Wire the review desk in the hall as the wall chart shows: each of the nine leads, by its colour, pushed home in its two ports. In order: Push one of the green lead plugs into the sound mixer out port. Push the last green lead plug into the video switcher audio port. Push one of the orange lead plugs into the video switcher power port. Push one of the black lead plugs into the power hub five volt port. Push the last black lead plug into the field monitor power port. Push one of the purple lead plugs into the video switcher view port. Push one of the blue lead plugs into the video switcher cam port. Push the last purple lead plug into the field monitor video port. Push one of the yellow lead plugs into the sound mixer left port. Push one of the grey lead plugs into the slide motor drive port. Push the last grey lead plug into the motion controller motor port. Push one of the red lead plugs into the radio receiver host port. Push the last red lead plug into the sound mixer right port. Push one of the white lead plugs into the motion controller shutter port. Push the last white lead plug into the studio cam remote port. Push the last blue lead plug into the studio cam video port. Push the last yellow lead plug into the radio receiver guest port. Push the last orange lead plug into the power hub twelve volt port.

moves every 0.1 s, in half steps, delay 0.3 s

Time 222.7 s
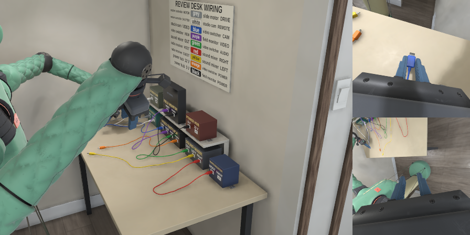C522 R470589451485585550551550431030e398612354 L386706714443575465447499585020e303612726

L536428503510424492500
L536432503512424493500
L536432505514426495500
L535430507513426499500e454486494
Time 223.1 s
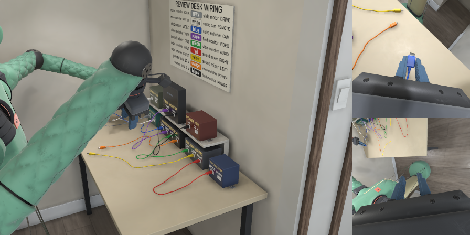C522 R470589451485585550551550431030e399612355 L394691714474581447410499544020e290608726

Re508492502 L537434510513426499500e464484495
L544442512510424501500e476486496
L550456513508426502500e494492498
L562472516504426501500e514488502
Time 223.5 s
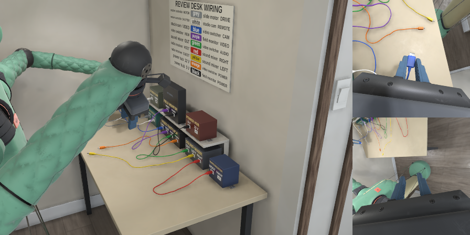C522 R470589451485585550551550431030e399612354 L402676716505587450401499488020e277606724

L570486519502424501500e522492504
L573492521501424498500e534490505
L575498522499426496500e536492505
L571498521498426491500e534496505
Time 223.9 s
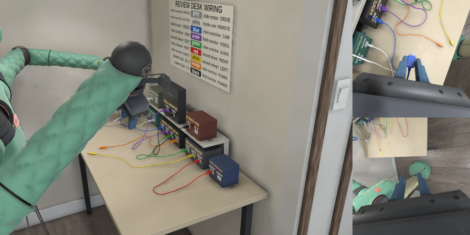C522 R470589451485585550551550431030e399612355 L415668719529589465423500436020e274603724

L570498519497426487500e534496505
Re510498503 L563498519497434481500e532496504
L559500518498438477500e536496503
L558502522502442478500
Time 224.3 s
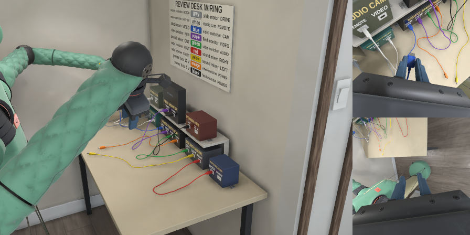C522 R470590451484585550551550431030e399612355 L431668724547587485470500405020e280602725

L562502523504442478500e552514506
L562510525506446479500e561538506
L554522523507458483500e563540504
L544532522505468489500
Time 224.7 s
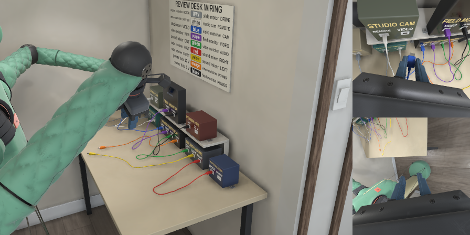C522 R470589451485585550551550431030e399612355 L446668729562578510516500401020e286601725

L533538517504482493500
L520538511503492497500
L511530507
L505516505
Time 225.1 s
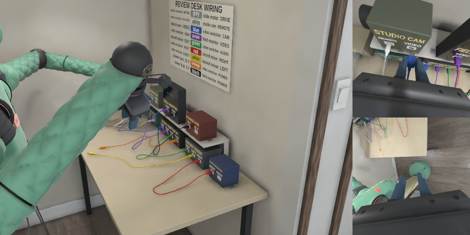C522 R470590451484585550551550431030e399612355 L457673733564571531544500410020e297607726

hold
hold
hold
L499498502
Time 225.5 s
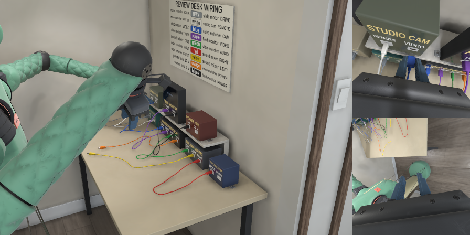C522 R470590451485585550551550431030e399612354 L460679735564570533546500411020e302610726

L509496506
L518496511
L521496514
L520498511
L516498510
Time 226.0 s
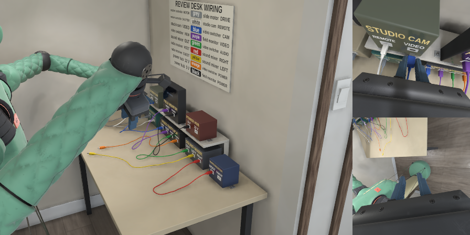C522 R470590451485585550551550431030e399612354 L461679735564570532545500411020e303610726

hold
hold
L505498505
L507498506
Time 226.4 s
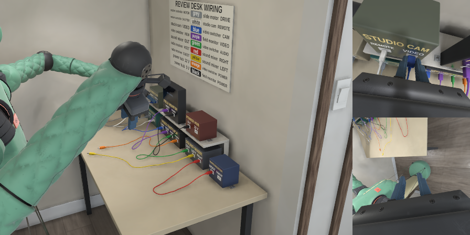C522 R470589451485585550552550431030e399612355 L464678737563571532545500411020e307610726

L509498506
hold
hold
L498498501501500498500
L498498501501502496514
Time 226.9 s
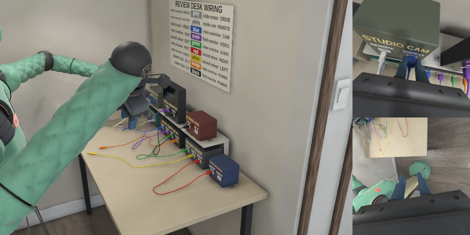C522 R470589451485585550552550431030e399612355 L464678737563571532546500411020e307610726

hold
L498498499501500498500
hold
L496496499
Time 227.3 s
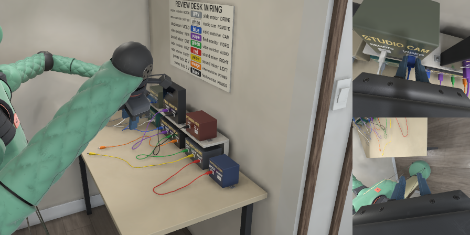C522 R470590451484585550551550431030e399612355 L464678737564570532545500411020e306611726

L486488496
L476476489500502500500
L458464479499506502500
L443460464499512502492
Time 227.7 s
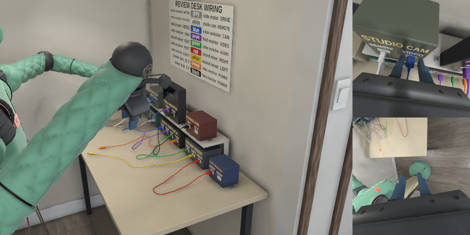C522 R470590451484585550551550431030e399612354 L464678737564570532545500411034e306611726

L437470450497528505500e444484502
Re510492503 L436484437495544511500e445484498
L447500434496554514500e462488496
L457518437498562514500
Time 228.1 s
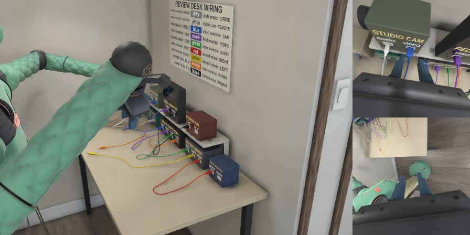C522 R470590451484585550551550431030e399613354 L455671731565571528539501408033e297609726

L468522440498566514500
L470524442500566515500
L468522440502568515500
L463522436505574514500
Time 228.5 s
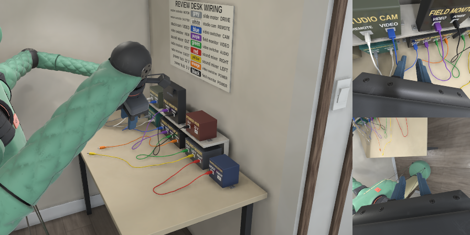C522 R470589451485585550551550431030e398612354 L444673717563578499497501400026e286606725

L456518432505576512500e528506503
L450514431506576510500e528500503
L447508428506578508500
L444504429506578508500
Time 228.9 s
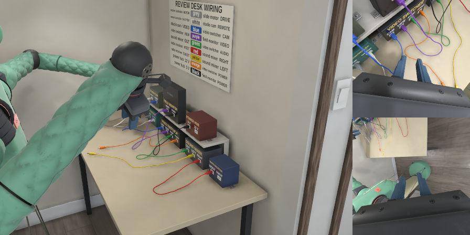C522 R470590451484585550551550431030e399612354 L437678703546584472447501415026e287608726

L444504431505578505500
L447504434503578503500e534500503
L451506437499578502500e543500501
L454512438499578502500e551502501
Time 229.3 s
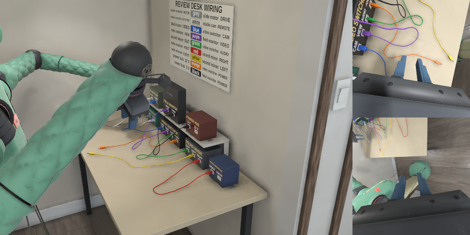C522 R470590451485585550551550431030e398612354 L426680688520588457409501458026e290608726

L460520442498578501500
L462528447495578503500
L465532451493576504500
L469534452493574504500e578510494
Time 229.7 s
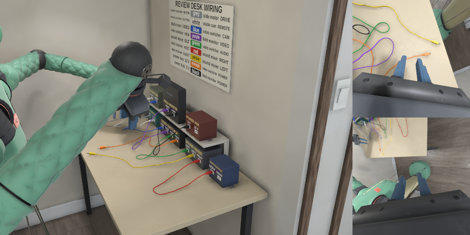C522 R470590451485585550551550431030e398612354 L416682674493589454401500516026e297608726

L473532455492574506500
L474528456494574509500
L474524458493574511500
L475522460494574515500e596512480
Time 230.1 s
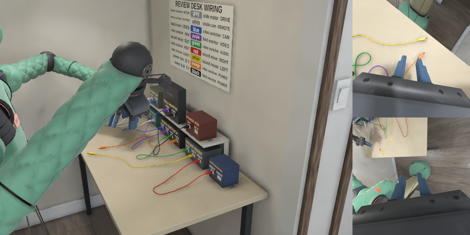C522 R470590451484585550551550431030e398612354 L409690663466586462426500567026e310611726

L473526460496576515500e602508475
L472532459498574516500e596518472
L469538461500570516500e595514469
L472536466502560515500e596486467
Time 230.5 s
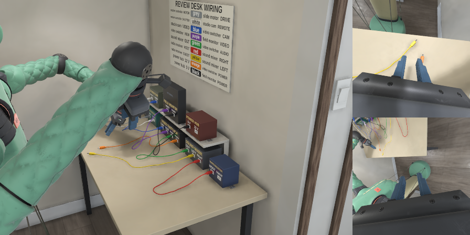C522 R470590451485585550551550431030e398612354 L404696654442580485474500597026e329614723

L476530473501548511500e583488466
L486518482502532507500e556498476
L490512491501516502500
L492504498500506500500
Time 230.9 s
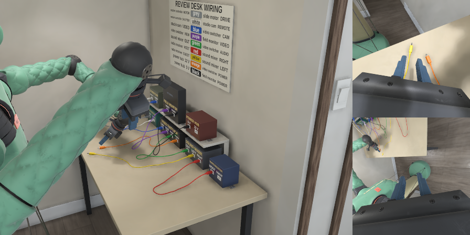C522 R470590451484585550551550431030e399612354 L398704645433572517524500597026e348615717

L496498501
L498498499500500500500
L500498500
L493502502500498500500
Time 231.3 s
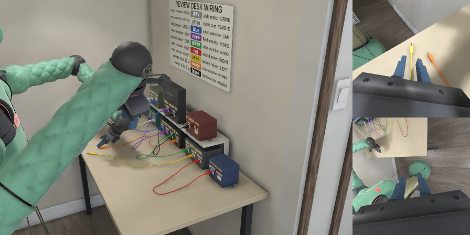C522 R470590451485585550551550431030e398612354 L397706644434571525535500594026e354614714

L481510507500494500500
L463524515500488500500
L444538522500482500500
L439544525500480500500
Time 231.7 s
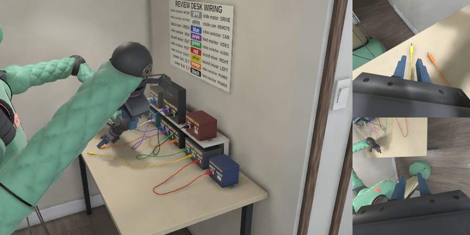C522 R470590451484585550551550431030e398612354 L396707644433571524534500594026e355615714

L452542518500484500500
L470532511500492500500
L486520505e500508500
L496512501501500498485e509504496
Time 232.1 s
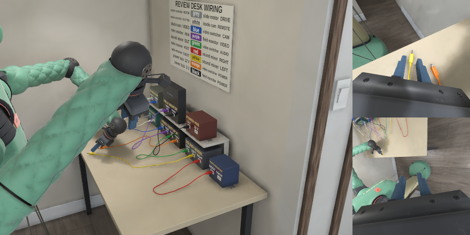C522 R470589451485585550551550431030e398612354 L385716648431570515522500598026e344619718

L498510501e509504496
L496508501
hold
L498500501
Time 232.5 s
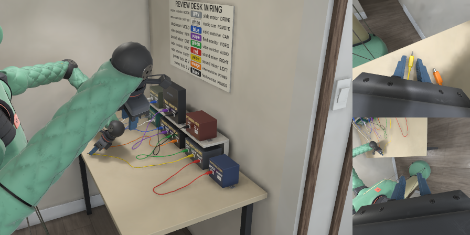C522 R470590451484585550551550431030e398612354 L383720649431571514520500598026e341621719

L498500501500500500494
L498500501500500500494
L498500501500500500494
hold
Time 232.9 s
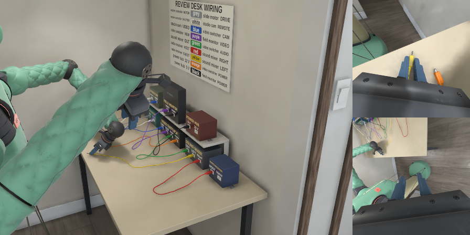C522 R470590451485585550551550431030e399612354 L383721649431571514520500598011e341621719

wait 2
L500486500498498499500
L505470495499494498500
L516448486499482496500
L531430475500468492500
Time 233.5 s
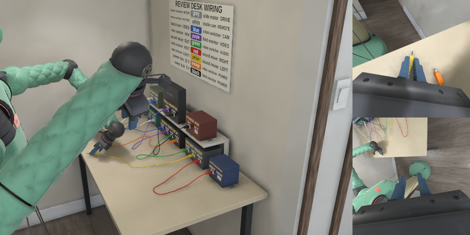C522 R470590451484585550551550431030e399612354 L383721649430570514519500598011e341621718

L552414462499452487500e493468504
L564410453500440485500e495466503
L577406446502430484500e495466503
L580410447504428485500e498472501
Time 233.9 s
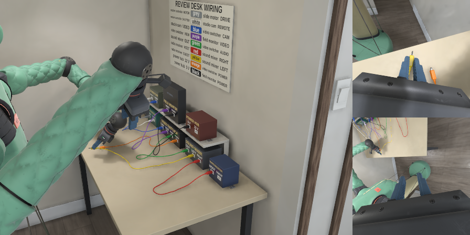C522 R470590451484585550551550431030e398612354 L389709645433574501501500600011e338618720

L582410447507428483500e499470502
Re508494502 L584410448508426484500e507464498
Re511502505 L589412447510424486500e516460494
L589424447509426490500e527462491
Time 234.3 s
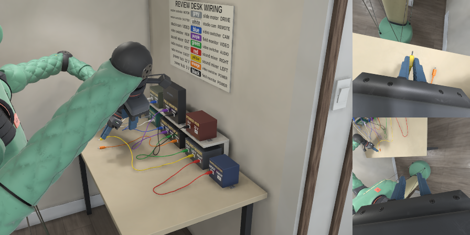C522 R470590451484585550551550431030e398612354 L406689633449582473452499588011e336610721

L598440443508426494500e548468482
L602460442505428495500e562472475
L610480438503428497500e572482471
L614490437501428496500e580478465
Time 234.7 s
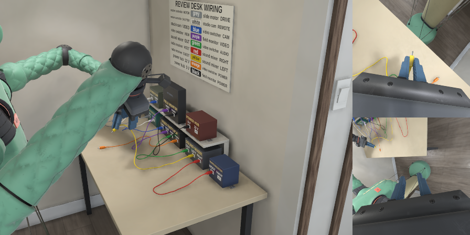C522 R470589451485585550551550431030e399612354 L426671622476588458413499549011e338601720

L616498436501426498500
L616498436501426498500
L616502438501426498500
L612510439499428496500e598468435
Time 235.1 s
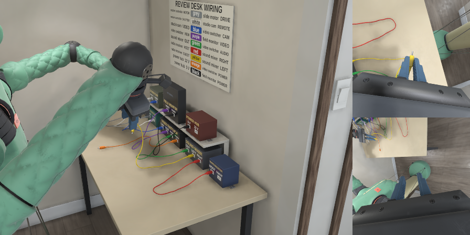C522 R470590451484585550551550431030e399612355 L451668608501589455400499496011e353595714

L606520443496430493500e595470430
L596528451494434492500
L588536455492438490500e583514435
L584542458493440488500e581536437
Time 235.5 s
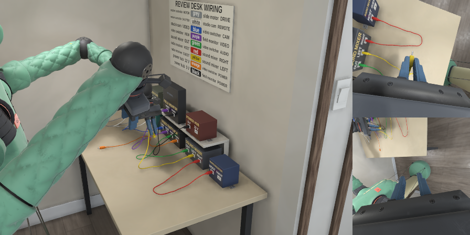C522 R470590451484585550551550431030e399612355 L476669594525589461417500444011e372588703

L581548460493440486500e582552433
L579550459495438486500
L580554455496436484500
L581556451499432481500
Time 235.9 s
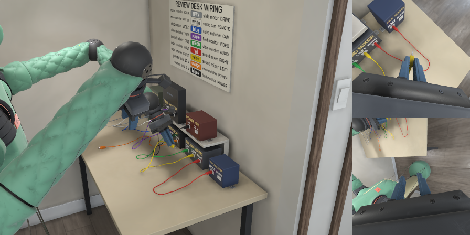C522 R470590451484585550551550431030e399612355 L496678584547584473451499413011e389588690

Re506496502 L584558448501428482500e592594380
L585556454503432482500e587582368
L584554462505438483500e579582360
L576554479506450487500e558574377
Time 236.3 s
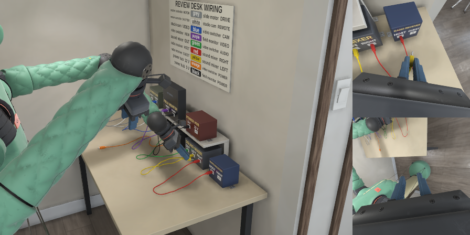C522 R470590451485585550551550431030e399612354 L515690575562578498498500400011e405604674

L562554492505464489500e543566393
L543552503504480493500e526552424
L527544507501492496500
L514532508
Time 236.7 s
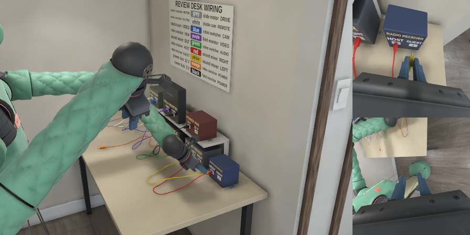C522 R470590451484585550551550431030e399612355 L533703568564572527539500408011e421619648

L507520506
L501510502
hold
hold
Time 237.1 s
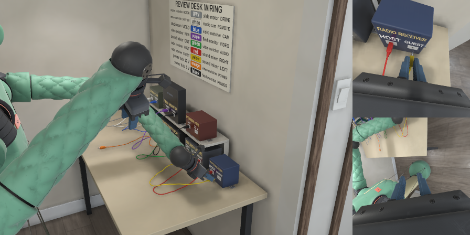C522 R470590451485585550551550431030e399612355 L539712569564570532545500411011e424627640

hold
hold
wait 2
L497496503
hold
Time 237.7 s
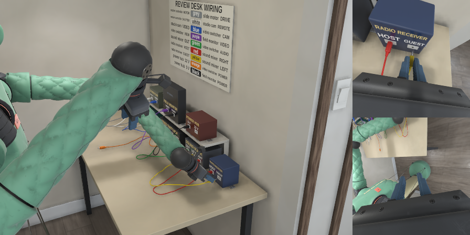C522 R470590451485585550551550431030e399612355 L539713569564570532545500411011e424628639

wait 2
L501496502
L508494508500498500500
L515494512
L521494514
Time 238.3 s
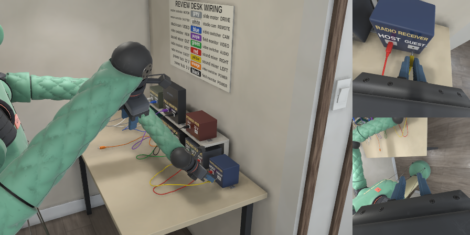C522 R470590451485585550551550431030e399612355 L539713569564570532545500411011e424628639

L522496512
L517496513
L510496509
L510496509
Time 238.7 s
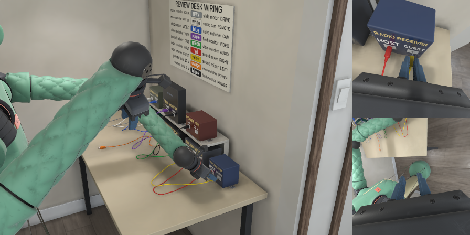C522 R470590451485585550551550431030e399612355 L543712571563570532545500411011e424628638

L510496509
L510496509
L508496508
L508496508
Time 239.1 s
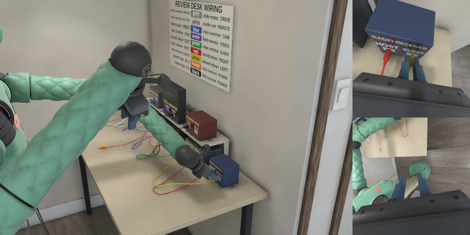C522 R470590451485585550551550431030e399612355 L544712572563571532546500411011e424629637

L510496509
hold
hold
L499496502501500498500
